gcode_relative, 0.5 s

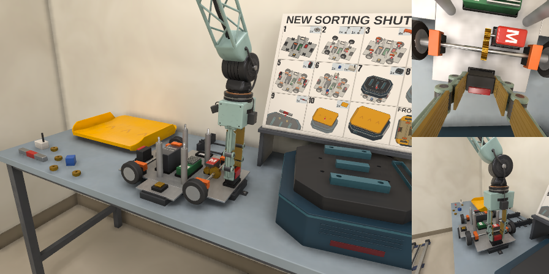R 863 -193 82, -1 0 -100, 100 0 -1, 55. Base. Camera 52 -495 510, 84 42 -34, 46 -89 3

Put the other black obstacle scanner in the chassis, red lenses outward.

G91 G1 X-0.1 Y0.3 Z-8.9 A0.0 B0.0 C0.0 S42.9
